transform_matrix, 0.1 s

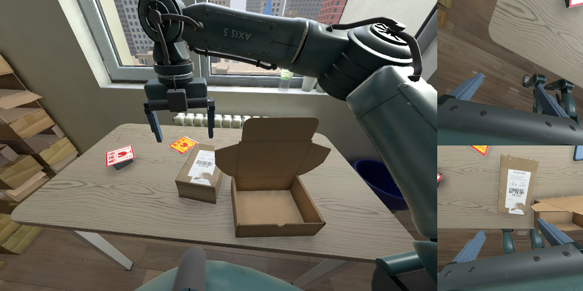R 416 25 256, 0 0 -100, 0 -100 0, 110. L 339 490 204, 0 0 -100, 0 -100 0, 110. Base. Head -8 38. Camera 115 -12 448, 78 -11 -61, -14 -99 0
right matrix: 1.000 0.000 0.000 0.416 0.000 -1.000 0.000 0.025 0.000 0.000 -1.000 0.256; gripper: 0.110
left matrix: 1.000 0.000 0.000 0.339 0.000 -1.000 -0.001 0.490 0.000 0.001 -1.000 0.204; gripper: 0.110
base: 0.000 0.000 0.000
head: -0.142 0.659

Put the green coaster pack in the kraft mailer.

right matrix: 1.000 -0.009 0.000 0.421 -0.009 -1.000 0.000 0.016 0.000 0.000 -1.000 0.253
left matrix: 1.000 0.000 0.000 0.340 0.000 -1.000 0.000 0.490 0.000 0.000 -1.000 0.204
